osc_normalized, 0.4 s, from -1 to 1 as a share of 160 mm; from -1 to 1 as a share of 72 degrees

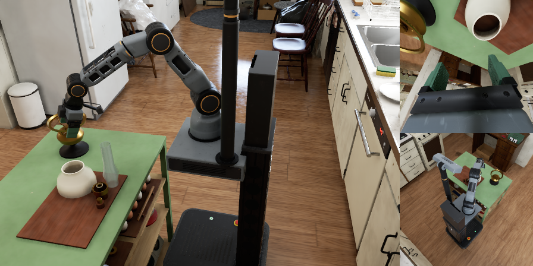R 545 248 262, 35 8 -93, -67 72 -18, 82. Base. Camera -249 1284 1017, 21 -81 -55, -97 -24 -2

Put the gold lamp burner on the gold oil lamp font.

[-0.155, 0.168, -0.011, 0.080, 0.058, -0.207, -0.75, 0.000, 0.000, 0.000]
